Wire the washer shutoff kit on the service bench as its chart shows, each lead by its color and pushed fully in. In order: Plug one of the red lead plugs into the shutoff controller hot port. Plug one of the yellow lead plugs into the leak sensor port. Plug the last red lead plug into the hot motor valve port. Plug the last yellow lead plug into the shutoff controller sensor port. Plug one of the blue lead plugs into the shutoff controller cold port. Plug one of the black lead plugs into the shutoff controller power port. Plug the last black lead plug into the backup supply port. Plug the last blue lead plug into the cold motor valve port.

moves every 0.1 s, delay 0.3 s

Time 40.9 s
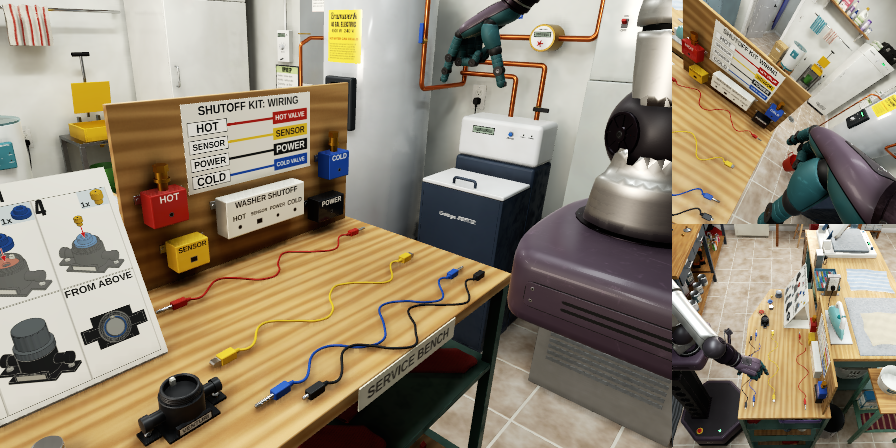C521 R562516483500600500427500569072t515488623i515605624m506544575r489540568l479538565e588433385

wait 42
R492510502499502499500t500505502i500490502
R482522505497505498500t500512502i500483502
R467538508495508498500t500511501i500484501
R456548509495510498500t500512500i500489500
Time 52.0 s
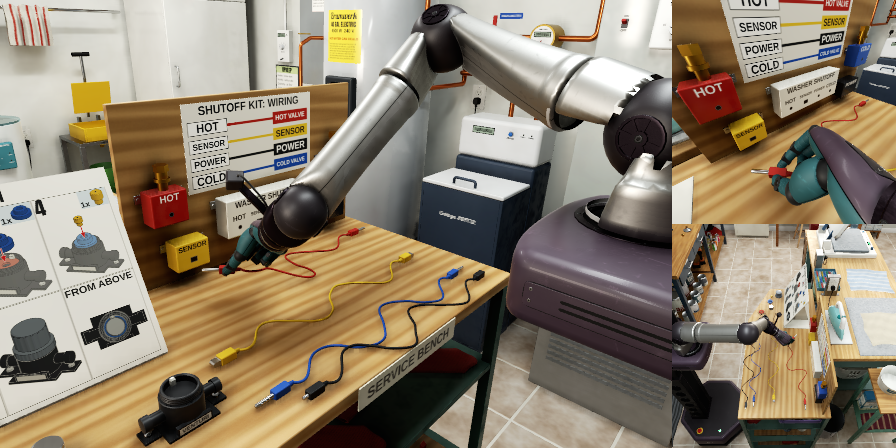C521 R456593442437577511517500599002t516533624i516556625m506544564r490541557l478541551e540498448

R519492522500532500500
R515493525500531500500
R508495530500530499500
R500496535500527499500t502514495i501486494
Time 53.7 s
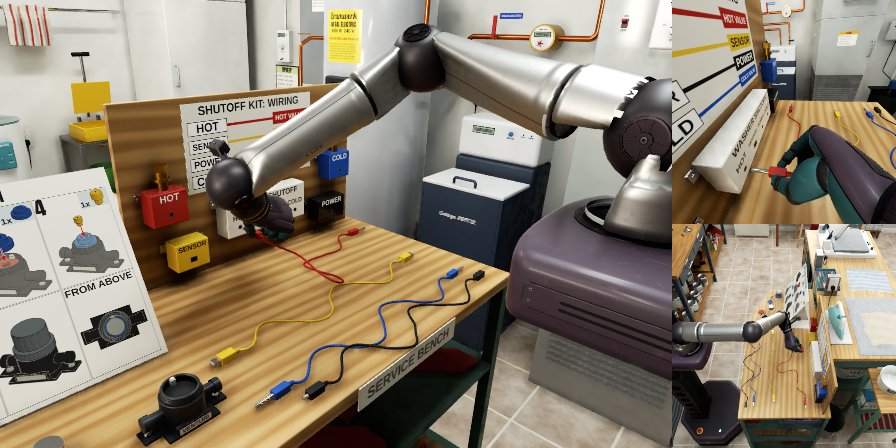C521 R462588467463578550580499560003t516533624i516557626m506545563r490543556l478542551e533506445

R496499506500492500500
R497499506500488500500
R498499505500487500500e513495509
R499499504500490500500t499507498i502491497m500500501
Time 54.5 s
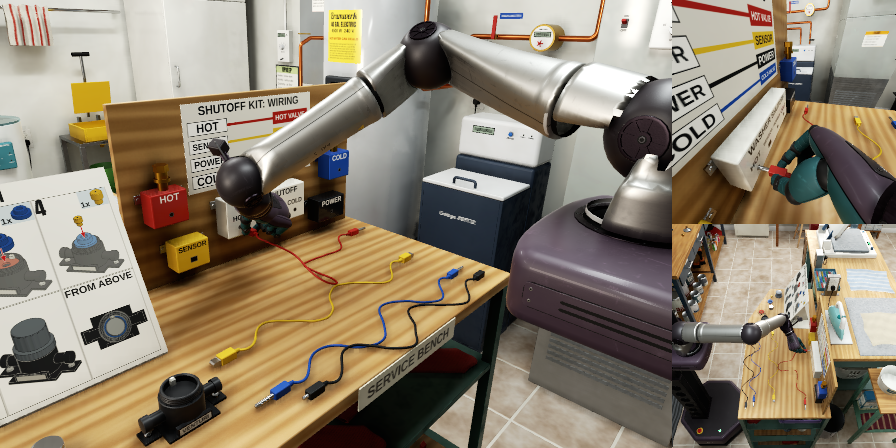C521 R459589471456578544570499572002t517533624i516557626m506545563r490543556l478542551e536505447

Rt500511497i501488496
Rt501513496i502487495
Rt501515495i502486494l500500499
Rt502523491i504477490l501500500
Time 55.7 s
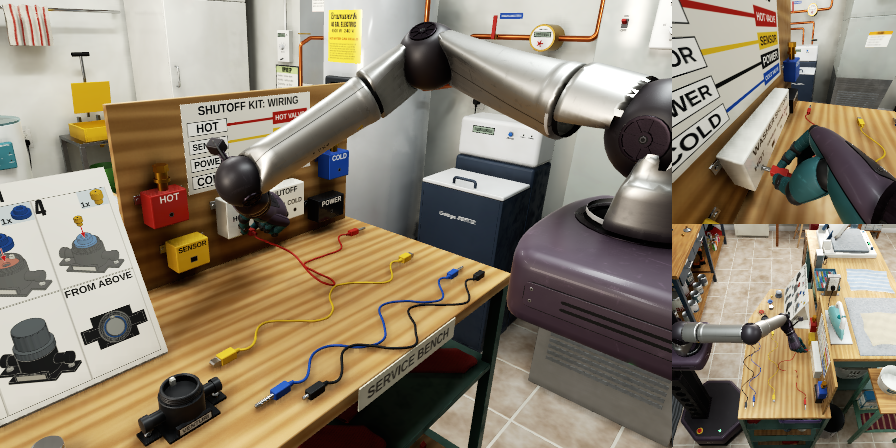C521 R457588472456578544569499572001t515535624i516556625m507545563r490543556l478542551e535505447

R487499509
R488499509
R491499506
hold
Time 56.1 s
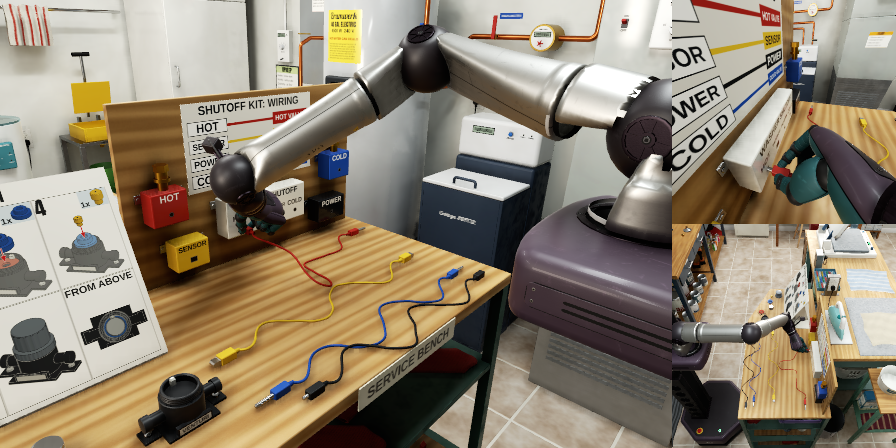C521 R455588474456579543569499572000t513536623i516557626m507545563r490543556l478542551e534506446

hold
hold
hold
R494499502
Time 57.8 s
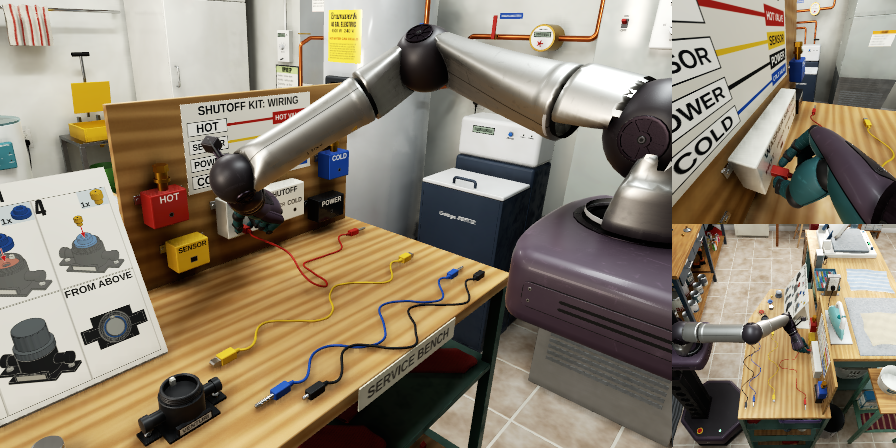C521 R455588475455578543569499573009t513530624i515563626m507545564r490543557l478541551e535506447

R524481458500481500500m500500502e525471509
R524486452500472500500m500500502r500500502l501500502
R522491451500468501500r500500502
R518496452500466501500m500500502r500500502l500500502
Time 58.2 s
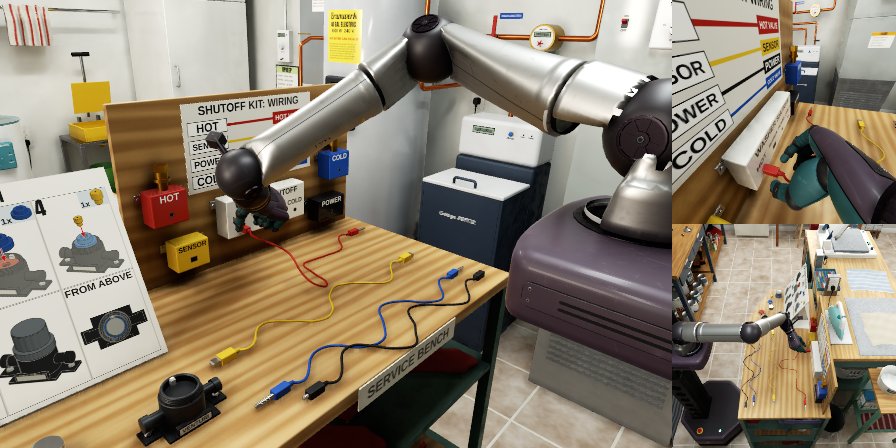C521 R458585469454578542566499575016t515526625i515569626m507544571r490541562l478540556e537501448

R515500452500465501500r500500502
R513503453500464500500l500500501e523487507
R511506454499464500500r500499501
R510508455499464500500r500499501l501499501
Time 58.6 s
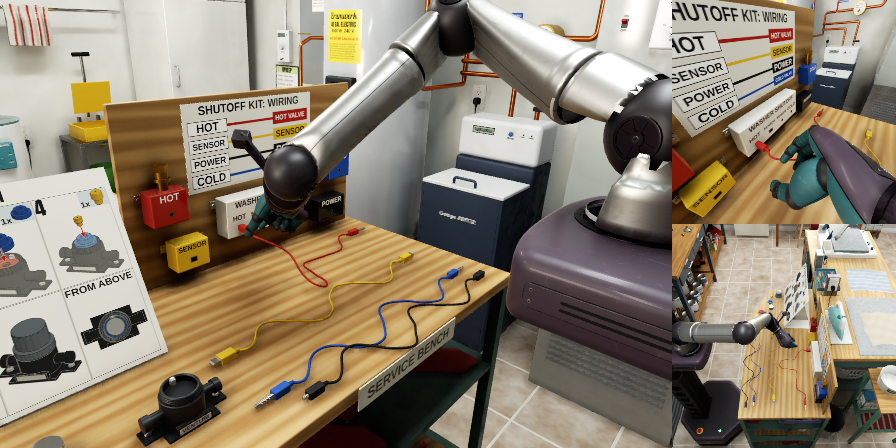C521 R464581453442578524538499593015t515526625i515568625m507544573r490541564l479540558e547492450

R508509456499464501500
R506511456499464501500
R505514456499464501500
R504517456499464501500e513515511
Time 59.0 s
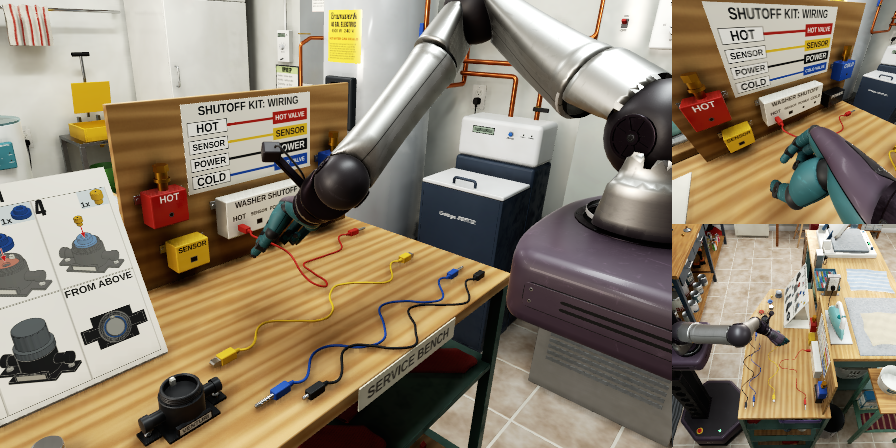C521 R468583437437578499498499600015t515526625i515568625m507544574r490540566l479539559e554488453

R502520457499465501500e510521512
R500525457500466501500e505528512
R497530459500468500500e499534511
R496532466500477500500e493537508
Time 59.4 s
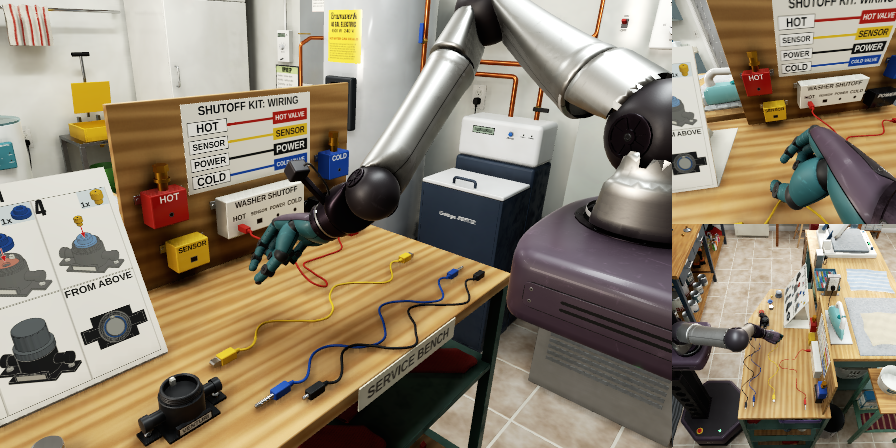C521 R469587421442577473458500591015t515526625i515568625m507544574r490540566l479539560e558489455

R495530475e487533504
R496522484
R497513491
hold
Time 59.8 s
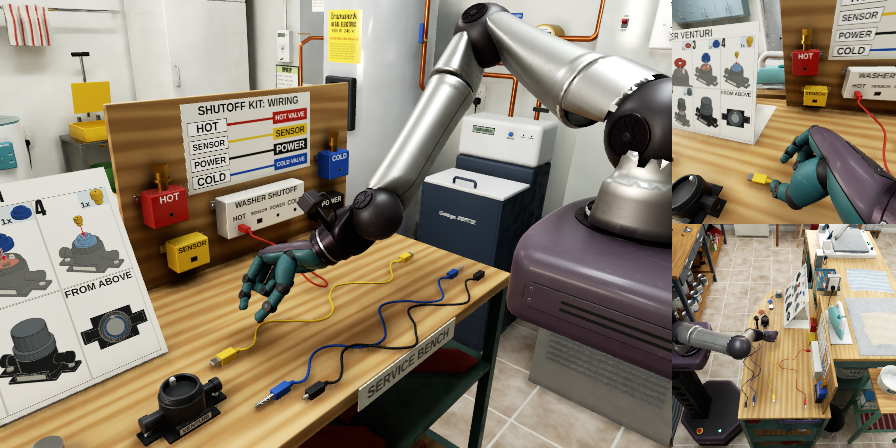C521 R469598406456577454428500569015t515526625i515568625m507544574r490540566l479539560e557502459

R500502500
hold
R501500500
hold
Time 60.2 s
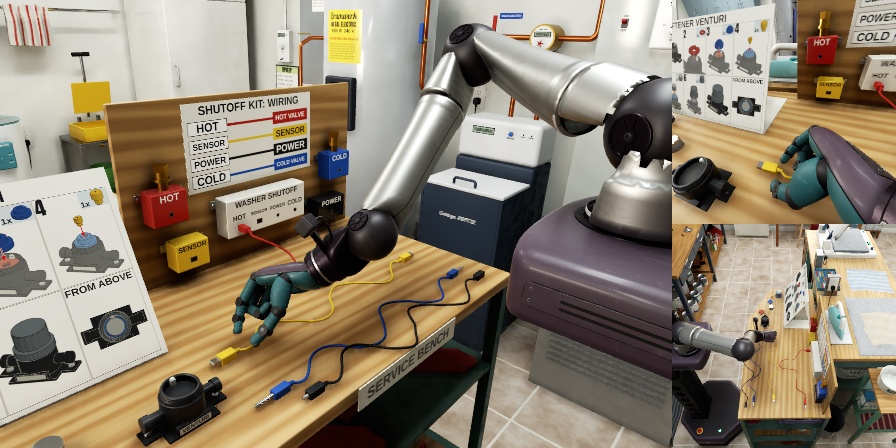C521 R468602403457577453426500568015t515526625i515568625m507544574r490540566l479539560e555505459

hold
R494502498
R487505496499499500500
R483509495
R484513495
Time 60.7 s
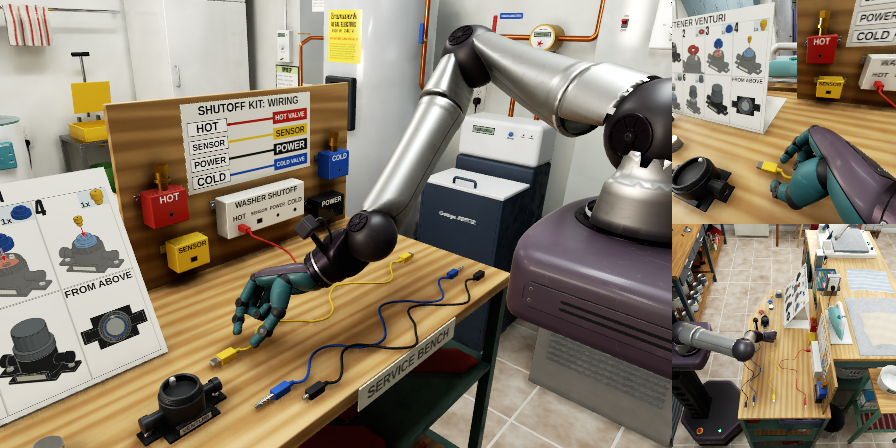C521 R467603403457577453426500568015t515526625i515568625m507544574r490540566l479539560e555506459

R490514496500499501500
R495515498t500506500i500496500
R499511500
Ri500495500
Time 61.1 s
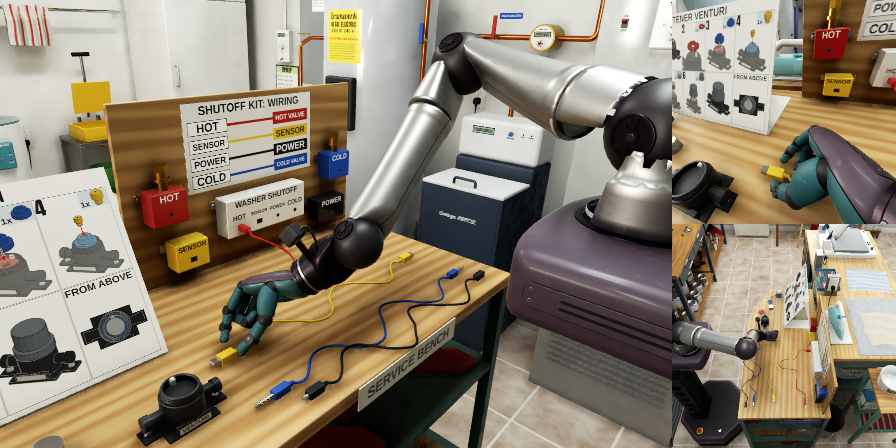C521 R462606401457576452426501567015t515526625i515568625m507544574r490540566l479539560e550510457

R501502500t500505500i500495500
Rt500505500i501495500
Rt500505500i501495500
Rt500504499i501497499
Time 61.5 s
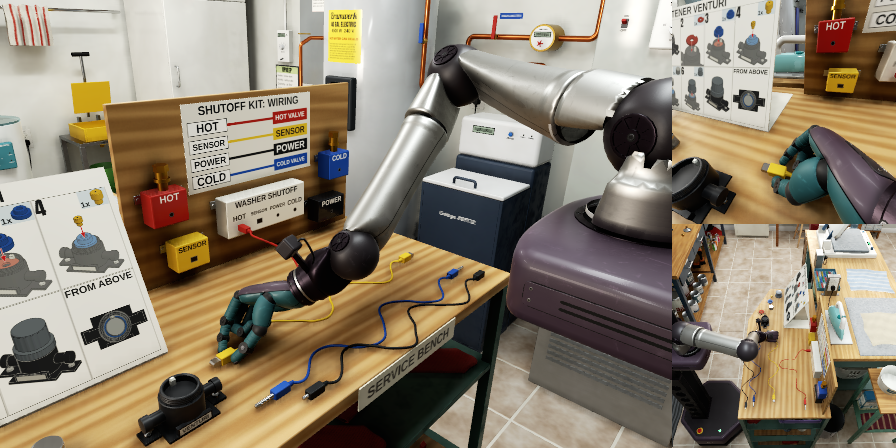C521 R461609401457576452425500566006t515532625i515563625m507544574r490540566l479539560e550513458

Rt500510497i501491497m500500498r500501498l500501498
Rt500516494i502485494m500500497r500500497l501500497
R501494501500501500500m500500497r500500497l501500497
R501484503500502500500t500513495i502487496m500500497r500500497l501500497
R501476507500507500500t500508497i501493498m500500497r500500497
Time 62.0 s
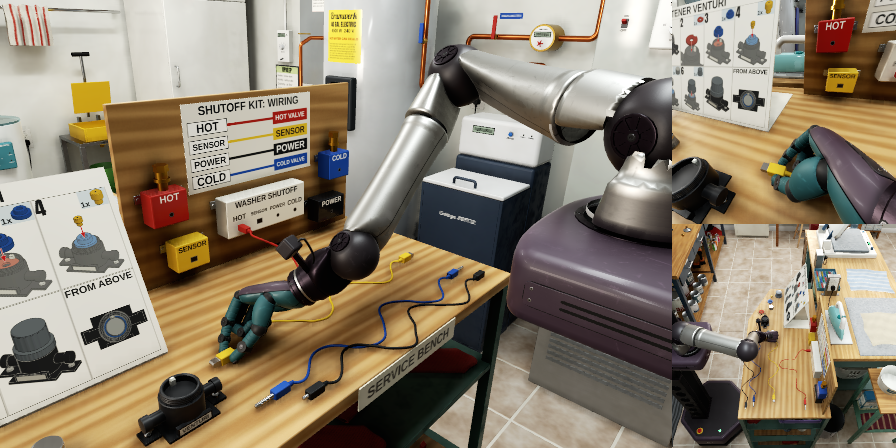C521 R461609401457576452425500567003t516534625i516561625m507544573r490540565l479539559e550513457

R500473511500516500500t501507498i501494498m500500497r500500497l500500498
R499476515500524500500i501493498m500500497r500500497l500500498e491483492
R499480518501529500500t501508498i501492498m500500497l500500498e487491491
R498485521501531499500t501510497i502490497m500500497r500501497l500501498
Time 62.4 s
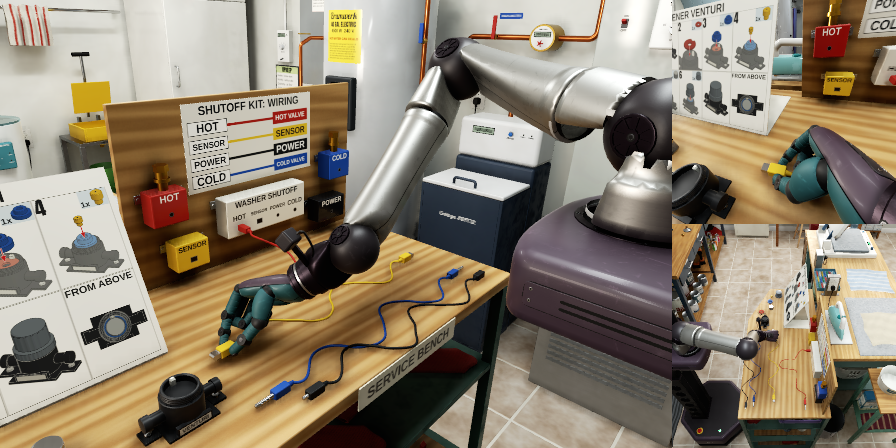C521 R461606402456576453427500569003t515535624i515561625m507544570r490540562l479539556e550509457

R497488521501531499500t501512496i502489496m500500497l500501498
R496491522500532499500t501513496i502487496m500500497
R495493522500532500500t502515495i502486495m500501498r499501499l500501499
R495495523500532500500t502516494i503484494
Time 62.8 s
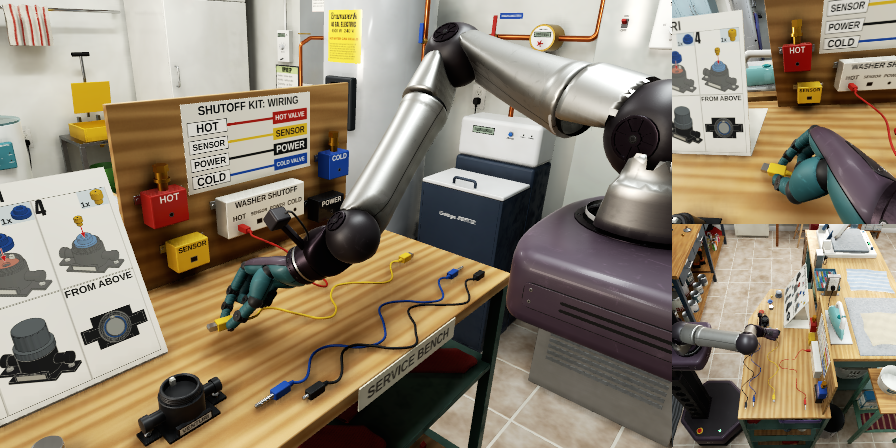C521 R460599409444576468450500587003t515534624i516561625m507544566r491540559l479540553e547505454

R494496524501532500500r499501499l500501499e478515487
R493497524501532499500i502484494r500501499e479517488
R492497524501532499500
R490498525500532499500
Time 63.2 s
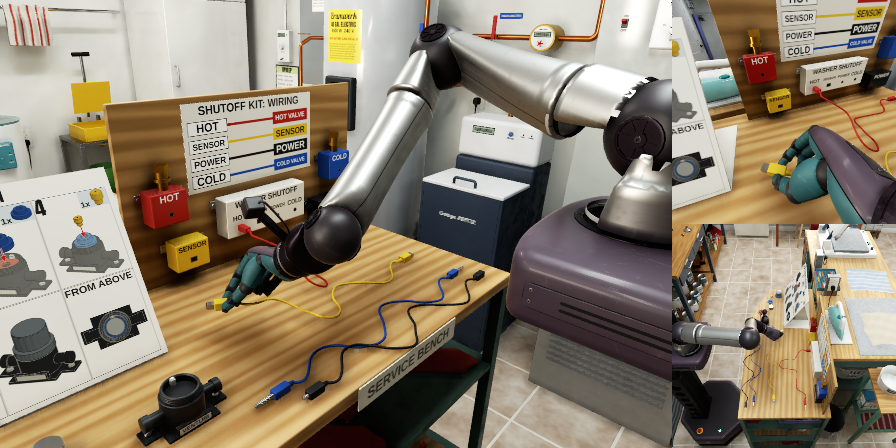C521 R458596417437577489484501599003t515535624i516560625m507545563r490541557l479541552e540506451

R489499526500531500500
R488500527500531500500t502514496i502487496r500501500
R486500529500531500500t501508498i501492498
R483501531500531500500t501507498i501494498
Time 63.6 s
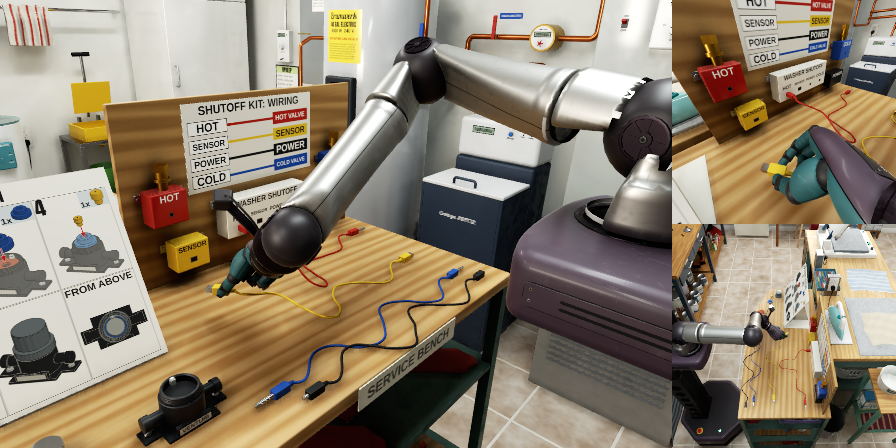C521 R455596426438577513520500598003t515535624i516560625m507545563r490542556l478542551e533511447

R480502534500531500500i501493498
R479503534500525499500t501507498
R479503532500516500500
R483502525i501492497e492514490
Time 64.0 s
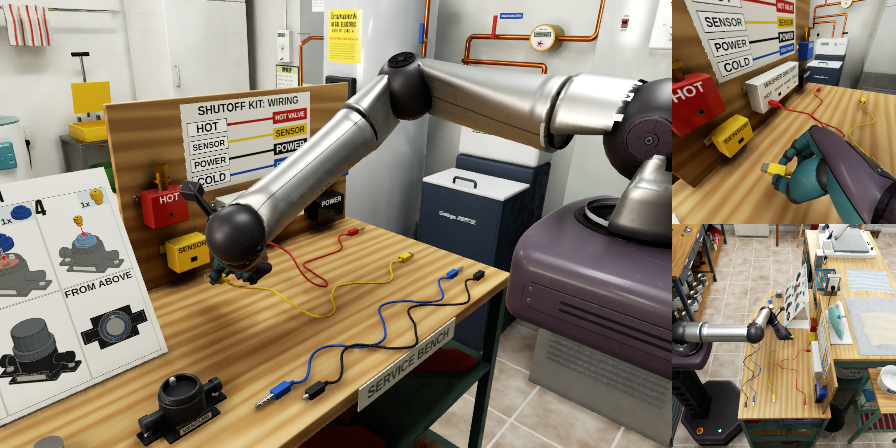C521 R450596437446577534553500585004t515534624i515561625m507545563r490543556l478542551e526517441

R488501516i501492498e495510494
R494500508t501508497i501491497
Rt501507498i501493498
R500498501
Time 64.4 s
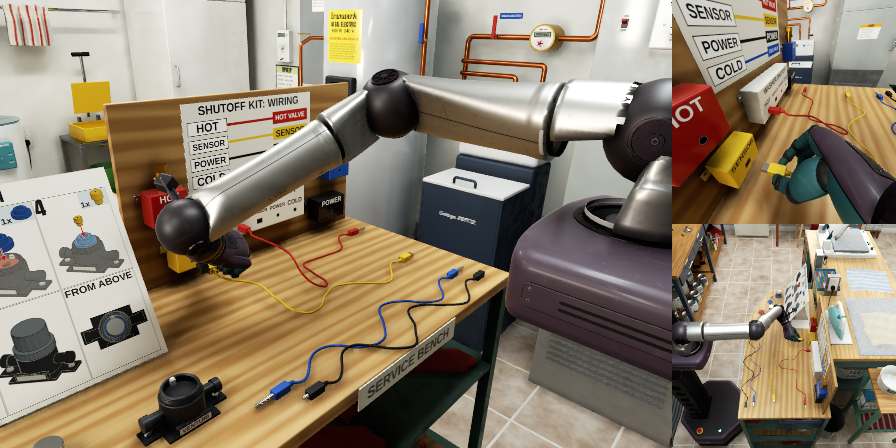C521 R443597447456578545571500571004t515534624i515561625m507545563r490543556l478542551e521522435

hold
Rl500500501
hold
hold
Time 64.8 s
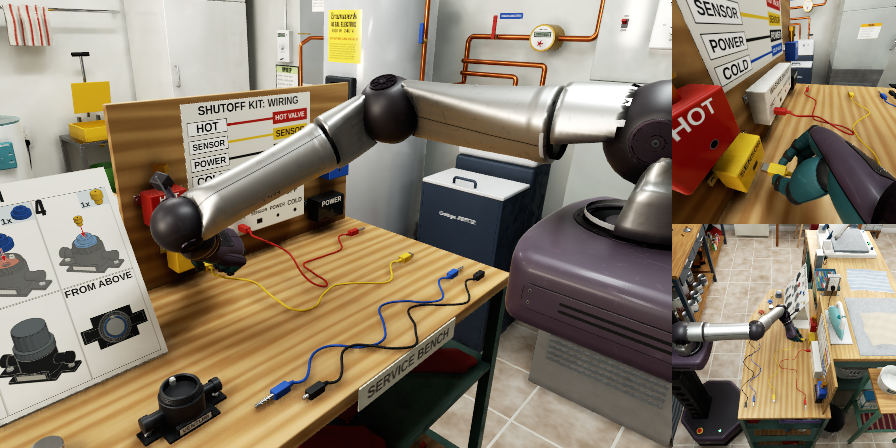C521 R441597449456578545571500570004t516534624i515561625m507545563r490543556l478542551e520523434

R498499503501501499500
R495498505
R493499506
R494499506
R496499505
hold
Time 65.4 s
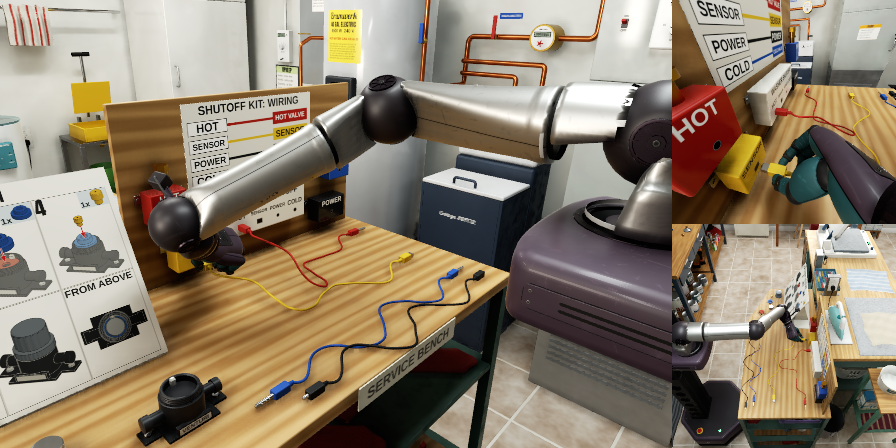C521 R440597450456577546572499570004t516534624i515561625m507545563r490543556l478542552e520524433

hold
R501499501
Rt502509498i501491498
Rt502510497i502489497l500500499
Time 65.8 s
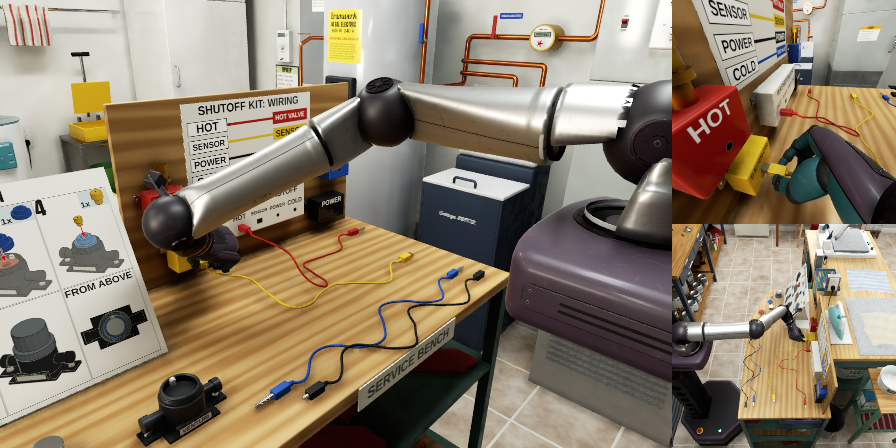C521 R438597452457578546572499570004t515534624i515561625m507545563r490543556l478542552e519524432

Rt502512497i502488496
Rt502514496i502486495
Rt504522492i504478491l501500500
R500499501t504527488i505473487
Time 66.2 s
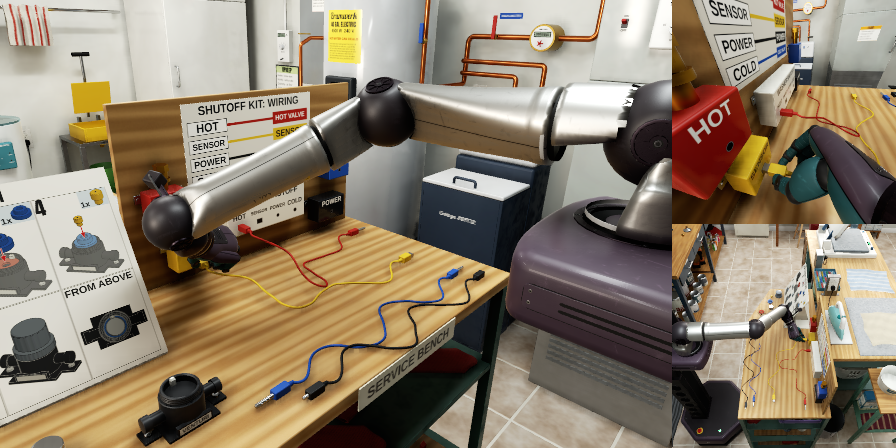C521 R438597452457578546572499570003t515534624i516561625m507545563r490543556l478542551e519524432

Rt504528488
Ri504471486
R498499501500499500500
R496499502500497500500
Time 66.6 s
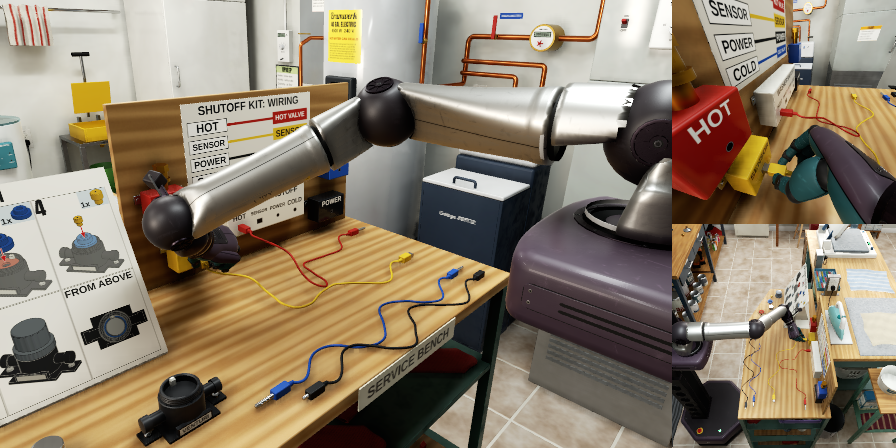C521 R438597452457578546572499570002t515535624i517560625m507545563r490543556l478542551e519524432

R494499503500496500500
R492499505
R491499505500497501500
R490499506
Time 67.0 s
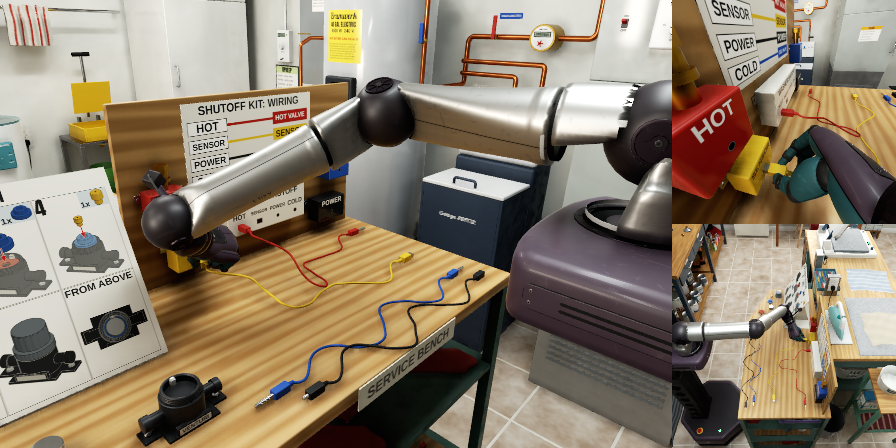C521 R438597452457578545571498570002t515536624i516560625m507545563r490543556l478542551e519524432

R490499506
Rt504527488i506471487
hold
hold
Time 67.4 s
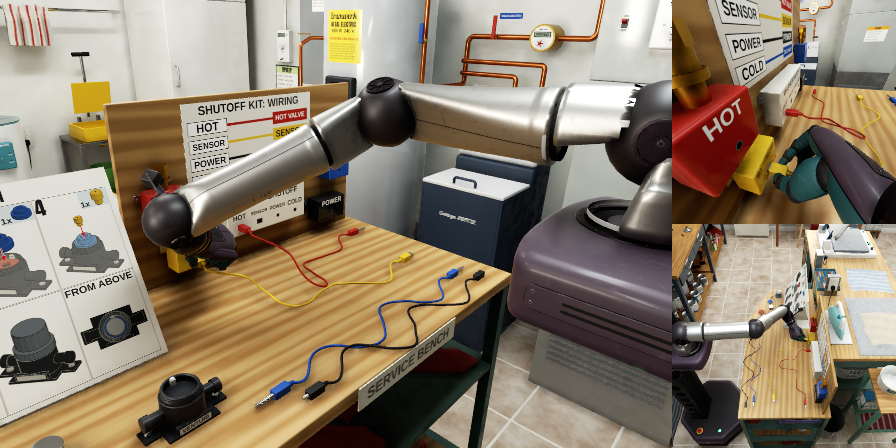C521 R436597453456578544569499572002t514536624i515561625m507545563r490543556l478542551e518524431

hold
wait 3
R500500501
R505500500
R506499500
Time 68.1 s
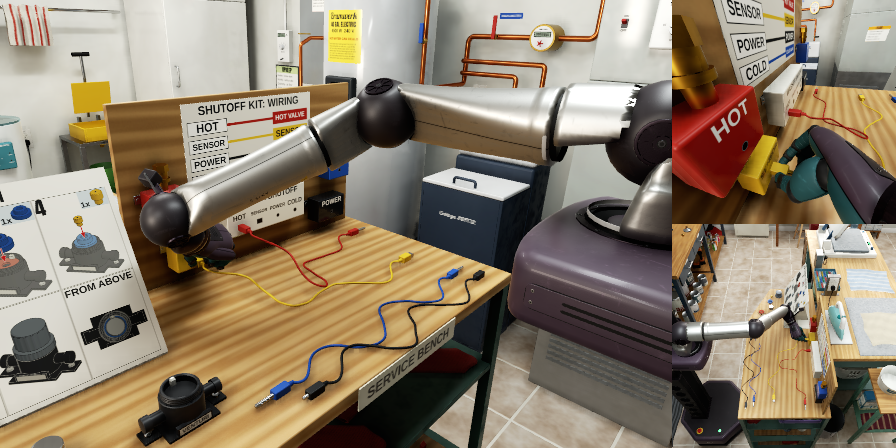C521 R435597454455578544569499572001t513538623i515562626m507545563r490543556l478542551e518525431

Rt503521492i504477491
Rt500508498i501492498
R503498499t499500500i500502500
R503498499t499498499i499504500
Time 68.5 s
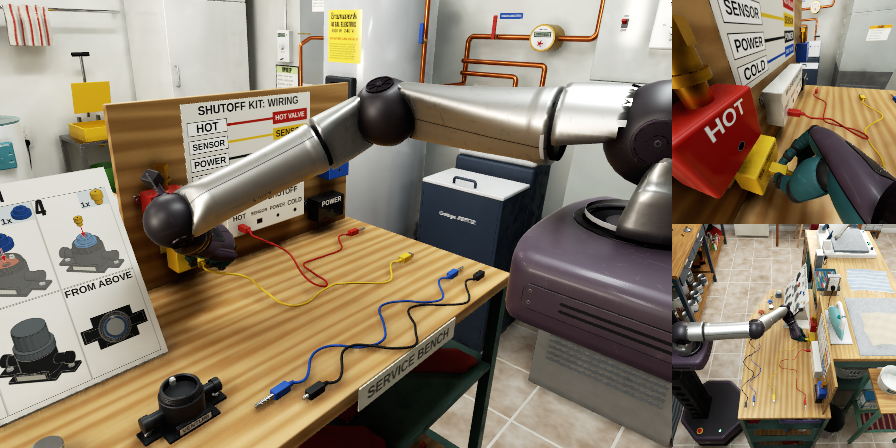C521 R436597453455578544569499573001t515537624i515561626m507545563r490543556l478542551e519524432

R504497498t499497499i499506500
R512492494t500491500i500507500m500498503r500498503l500500503
R521486489500501500500t501490500i500503500m500499504r500497504l500499503
R537479489500504500500t501494501m499499508r500498506l501498506
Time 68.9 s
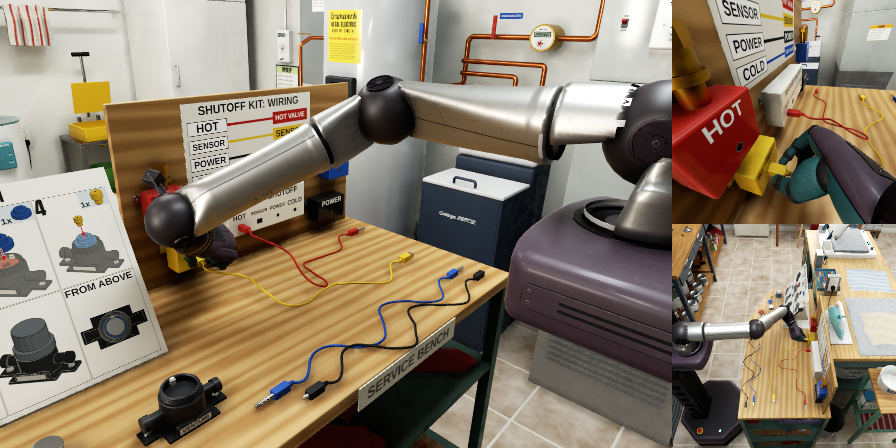C521 R436597453454577544568499573006t514534624i515564626m507545563r490543556l478542551e519524433

R551476494500507500500l500499503
R562476507501513501500m500500502l500500503
R567480519501517501500m500500502r500500502l500500502e529473526
R567485530502521501500m500500502r500500502e527467520
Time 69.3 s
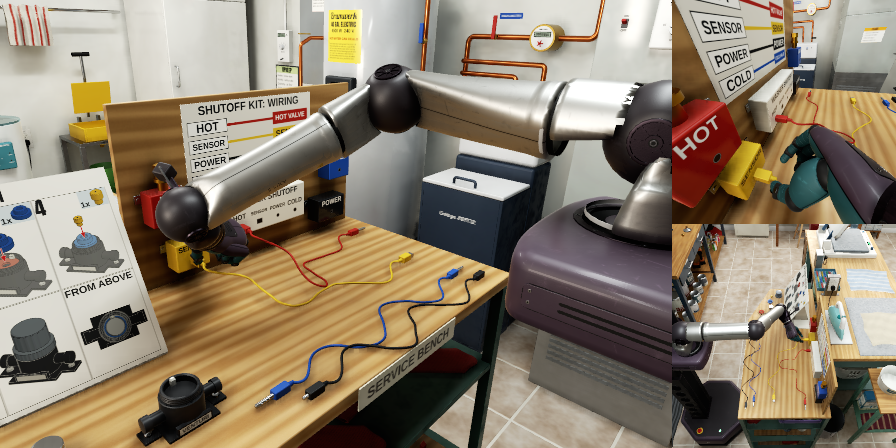C521 R444592450455577545570499572016t514525624i515569626m506543569r490540561l479540556e522520436

R564490538502522501500r500500502e525464515
R562495545502523501500m500500502r500500502l500500501e524469513
R559498550502524501500m500500502e527482516
R556501554502524501500
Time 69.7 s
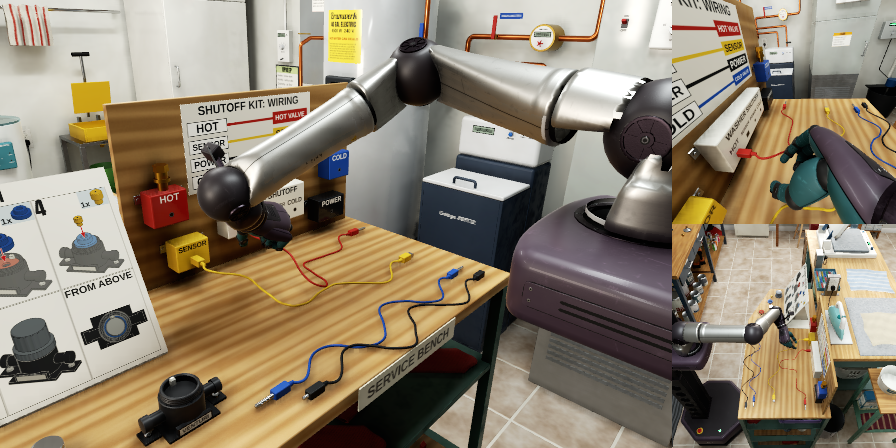C521 R465586457463576554582499557016t514525625i515569626m506543572r490540564l478540558e531511445

R553504556502523501500l501499501
R549507558502523501500
R546511559502522501500
R542515562502521501500
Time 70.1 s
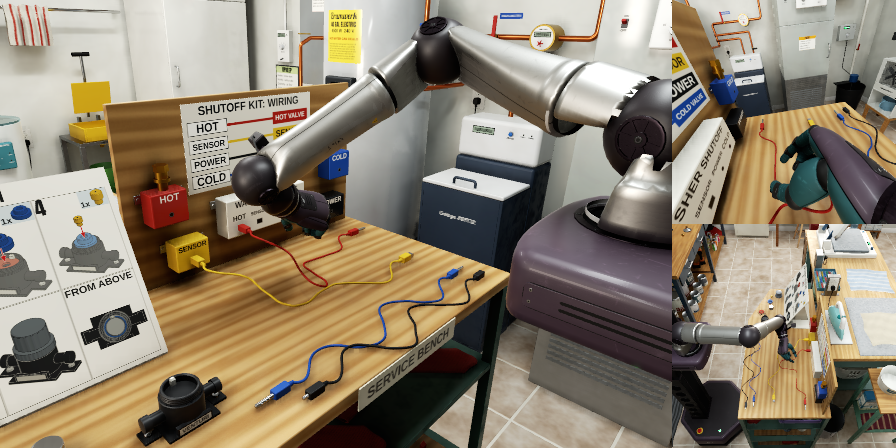C521 R484586474478574563594499534016t514525625i515569626m506543574r490540566l478540559e540503450

R538519563502520501500
R531525562502518500500
R524528558502515500500
R514529547
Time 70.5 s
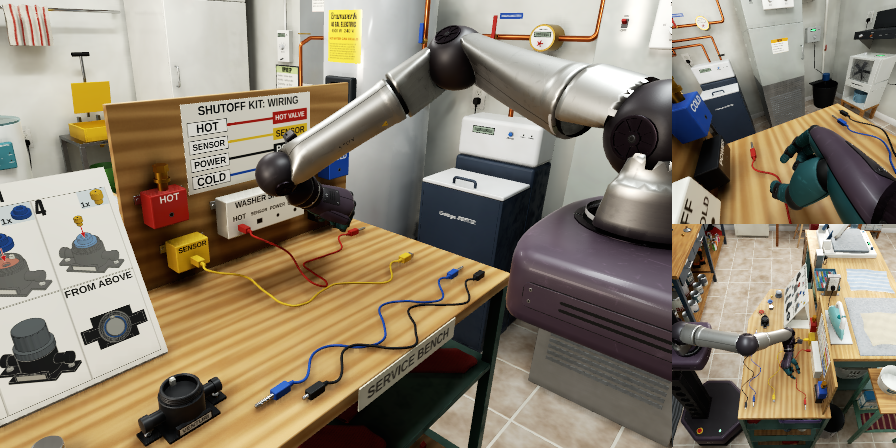C521 R500590494493573569600500510016t514525625i515569626m506543574r490540566l479539560e548506456

R506525534
R502518520501501500500
R500511510
hold
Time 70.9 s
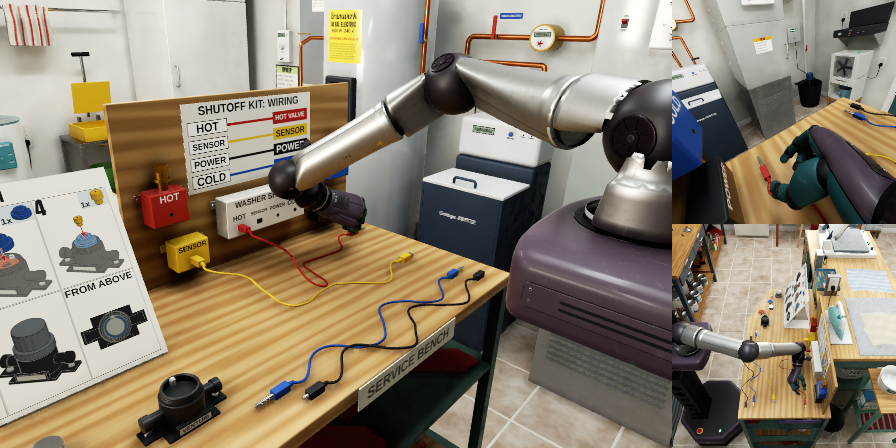C521 R507600514505571570600500493016t514525625i515569626m506543574r490540566l479539560e548518457

hold
hold
hold
hold
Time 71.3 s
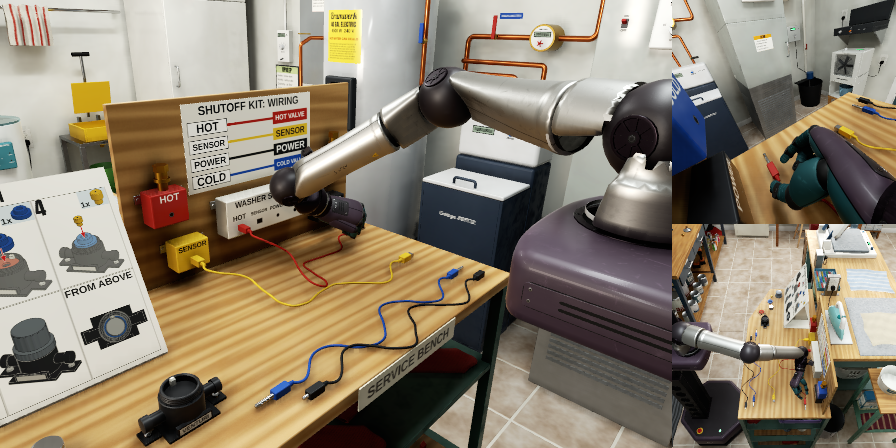C521 R507603516505571570600500493016t514525625i515569626m506543574r490540566l479539560e547521456

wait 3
R504502505
R507505510500501500500
R509509513
R509512512
R507513509
R504513505t500506500i500494500
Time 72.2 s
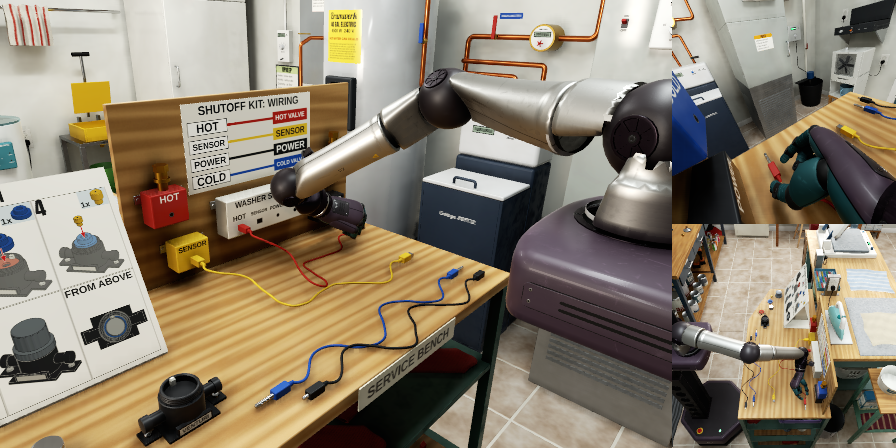C521 R508604518505571570600500493016t514525625i515569626m506543574r490540566l479539560e547522456

R502510502
R501506500t500506500i500493500
R501502500501501501500t501506500i501493500
Ri501493500
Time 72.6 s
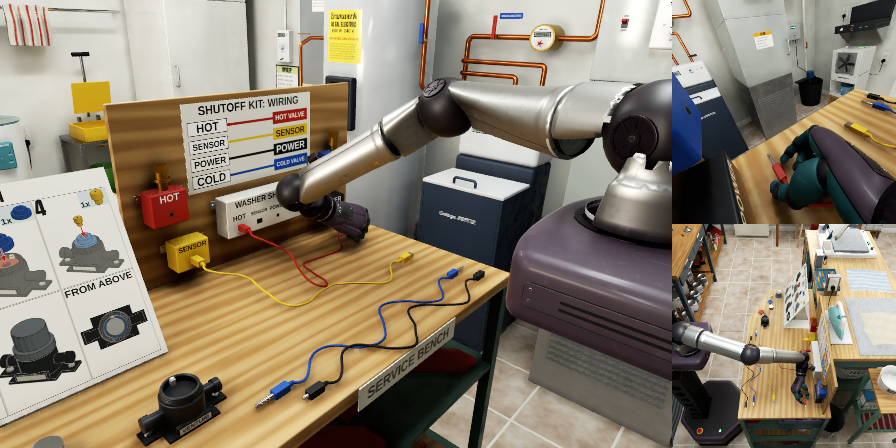C521 R510608521505571570600500492014t515526625i515568626m506543574r490540566l479539560e547526456

Rt499506499i501493499
R501501499500500500500t499505498i501494498
Rt500511496i502489496m500500498r500500498l500500498
Rt501518493i503484493m500500497r500500497
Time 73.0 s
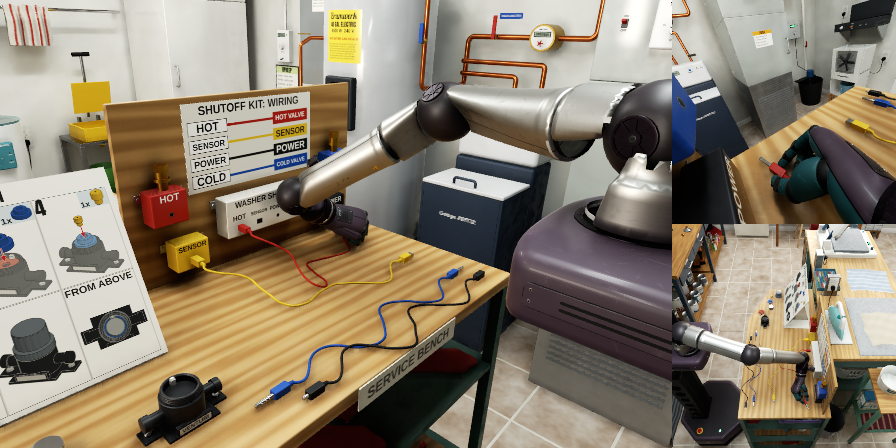C521 R510609522505571571600500492004t516533625i516560626m506543574r490540566l479539560e546527456

R503495495m500500497l501500497
R505485489i502483493m500500497r500500497
R504473478500498500500t500514496i501485495m500500497r500500497l501501497e515474509
R499464465500494500500t500508498i501490497m500500497r500500497
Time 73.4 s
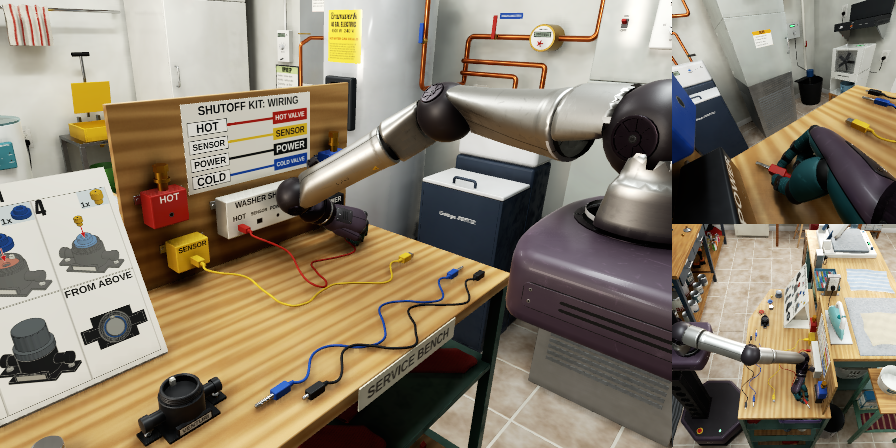C521 R510610522505570571600501492001t516534624i517557626m506543572r490540564l479539558e546527456

R493462454500490500500t500507498i501492497m500500497r500500497l500500498
R486463446500487500500t501509497i502490496m500500497r500500497l500500498
R480466443500485500500t502511497i502488496m500500497l500500498
R475470441500483500500t502513496i502487495m500500497r500501498l500501498
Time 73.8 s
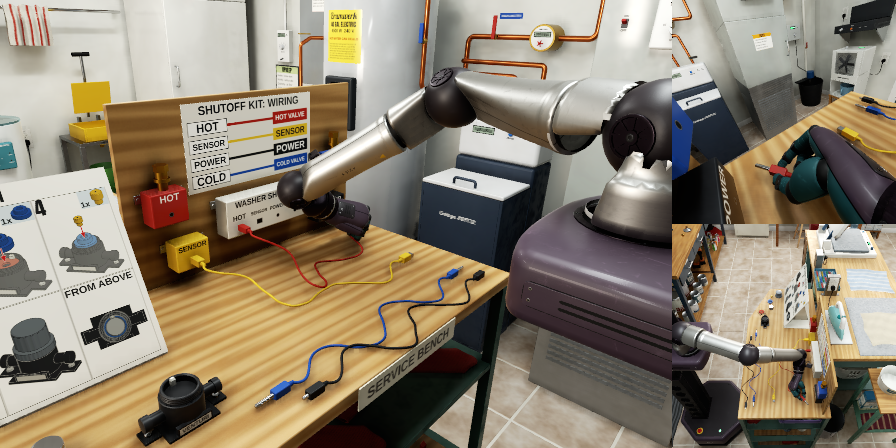C521 R510601514503571571600501496001t515535624i516558626m507543568r490540560l479540555e552516459

R472473442500482500500t502514496i502485495
R469475442500482500500t502516495i503484494m500501498l500501499
R467477443500482500500t502517494i503483493r499501499l500501499e483483487
R465478443500481500500e482485486
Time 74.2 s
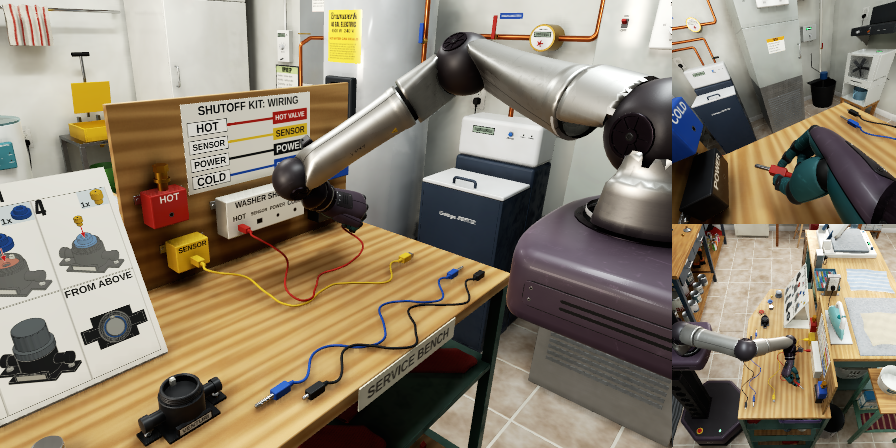C521 R504592498492570570599501511001t514535624i516558625m507544565r491540558l479540553e552507458

R464480445500481500500t502511497i502488496m500501499r499501499l500501499e480488485
R462481445500481500500t502507498i501492498r500501499e478489483
R460482446500481500500
R459483448500480500500r500501500
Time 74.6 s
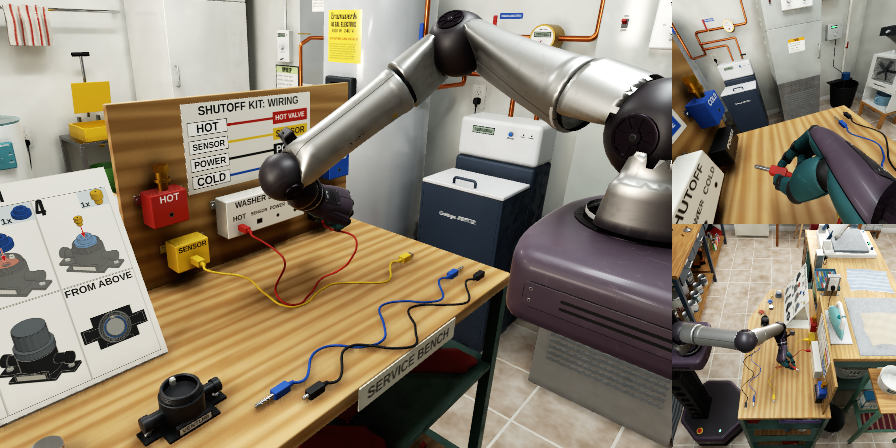C521 R493584479477570567595500531001t514535624i516557625m507545563r490541557l478541551e547500454

R457485450500480500500m500500501l500500501
R455485452500480500500
R452486454500480500500e474498477
R449487457500480500500e475500477
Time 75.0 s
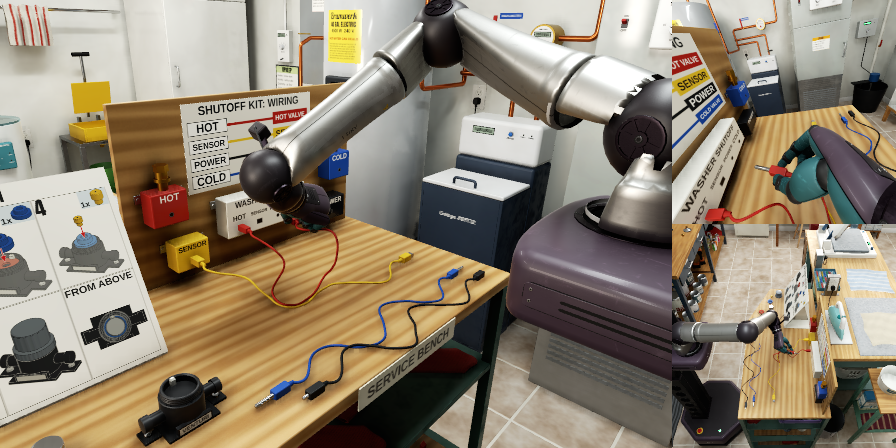C521 R477578458462571560584500554002t514535624i516558626m507545563r490542556l478542551e537495446

R445489464500481500500e476503478
R441492473500483500500
R444495486500487501500
R454498499t502510497i502489496
